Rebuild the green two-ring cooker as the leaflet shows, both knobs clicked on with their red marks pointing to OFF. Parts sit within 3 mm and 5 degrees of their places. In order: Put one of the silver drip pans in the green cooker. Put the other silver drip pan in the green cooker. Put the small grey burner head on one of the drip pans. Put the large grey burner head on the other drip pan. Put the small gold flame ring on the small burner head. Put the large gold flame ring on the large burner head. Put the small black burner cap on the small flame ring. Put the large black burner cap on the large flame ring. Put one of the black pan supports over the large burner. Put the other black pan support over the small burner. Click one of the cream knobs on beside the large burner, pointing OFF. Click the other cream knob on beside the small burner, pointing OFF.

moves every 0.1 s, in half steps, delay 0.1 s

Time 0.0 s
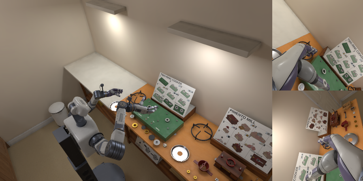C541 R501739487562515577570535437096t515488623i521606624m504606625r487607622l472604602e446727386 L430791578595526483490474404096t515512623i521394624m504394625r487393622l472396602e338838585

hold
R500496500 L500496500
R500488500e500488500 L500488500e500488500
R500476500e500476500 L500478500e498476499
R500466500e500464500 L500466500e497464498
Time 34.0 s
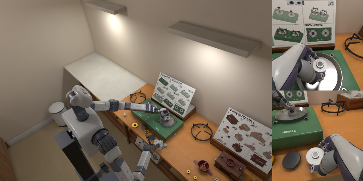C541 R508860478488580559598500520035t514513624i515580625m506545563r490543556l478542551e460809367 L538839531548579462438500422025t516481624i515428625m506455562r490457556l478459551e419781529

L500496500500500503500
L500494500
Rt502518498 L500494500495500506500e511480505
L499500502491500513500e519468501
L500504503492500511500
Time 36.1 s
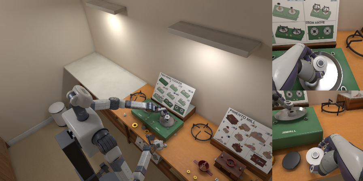C541 R508860478487580559598500520035t515512624i515580625m506545563r490543556l478542551e460809367 L536838532544580459440491420018t515477624i515434625m506455562r490457556l478459551e419778532

L438496517492472501500t501493499i501506499e442520549
L433500518492468501500t501491498i501508498
L428506517492466501500t501489498i501510498
L428508517492468501500t501487497i501511497r500500499
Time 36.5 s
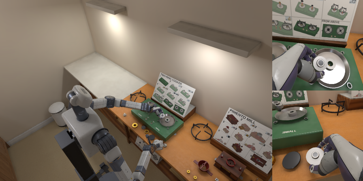C541 R508860478487580559598500520035t515512624i515580625m506545563r490543556l478542551e460809367 L524837535551578464457487411018t515477624i515433625m506455563r490457556l478459551e407782542

L430512518490468503500t502486497i502513497
L435516517492470501500t502484496i502514496e454522516
L446520513492474501500
L457522508494478501500
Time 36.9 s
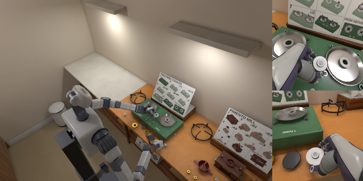C541 R508860478487580559598500520035t515512624i515580625m506545563r490543556l478542551e460809367 L510839539558577472478482404018t515477624i515434625m506455563r490457556l478459551e396788546

L471522506494484501500t501489498i502509498m500500499
L482520504497490500500t501494499i501504499l500499500
hold
Lm500500501l500500501
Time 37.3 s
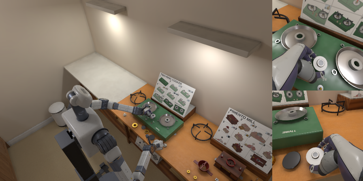C541 R508860478488580559598500520035t515512624i515580625m506545563r490543556l478542551e460809367 L503843540561576476490478403018t515477624i515434625m506455562r490457556l478458551e391792546

Lr500500501
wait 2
L500504500
L500508500
L498512499
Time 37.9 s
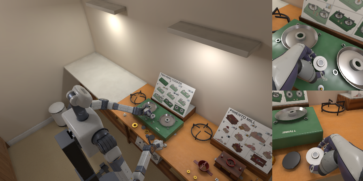C541 R508860478488580559598500520035t515512624i515580625m506545563r490543556l478542551e460809367 L503844540561576477490478403018t515477624i515433625m506455563r490457557l478458551e391792546

L500510500
L500508500
L500506500
L500500500i501506499l501500500
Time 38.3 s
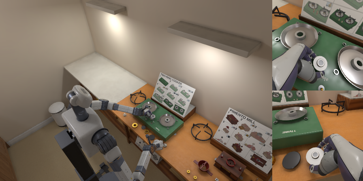C541 R508860478488580559598500520035t515512624i515580625m506545563r490543556l478542551e460809367 L503846540561576477490478403018t515477624i515433624m506455563r490457557l478458551e391793545

Lt501491498i501507499r500500499
hold
Lt501490498i501508498
Lm500500499
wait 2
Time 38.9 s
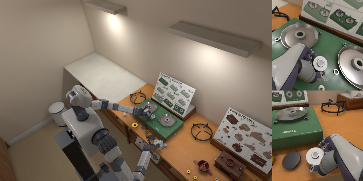C541 R508860478488580559598500520035t515512624i515580625m506545563r490543556l478542551e460809367 L503846541561576477490478403018t515477624i516434624m506455562r490457556l478458551e391793545

Lt500495499i500504499
L500502500t500501500i500499500m500500501
Lt500502500i500498500
L498504499t500504500i500495500
L500504500t500511500i500486501m500501503r500501502l500501501
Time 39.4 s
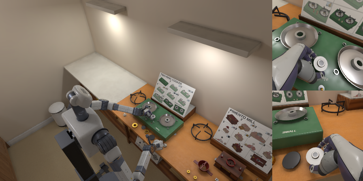C541 R508860478488580559598500520035t515512624i515580625m506545563r490543556l478542551e460809367 L503846540561576477490478403021t515479624i516433624m506455563r490457556l478458551e391793545

L500504503t500515500i499478501m500501506r500503504l501503503
L501502506t500510500i499476500m500500506r500502506l501502505
Lt500504500i498478499m500500506r500501504
L499508509i498482499m500501505l500501503
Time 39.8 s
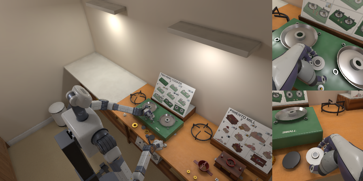C541 R508859477488580559598500520035t515512624i515580625m506545563r490543556l478542551e460809367 L503845540561576477490479403042t515493624i517417625m506456569r490460561l479461555e391793545

L499508509i498486499r500500502l500500502
L500508510r500500502
L500508510i497492499m500500501r500500502l501500502
L499508509i497494499r500500502
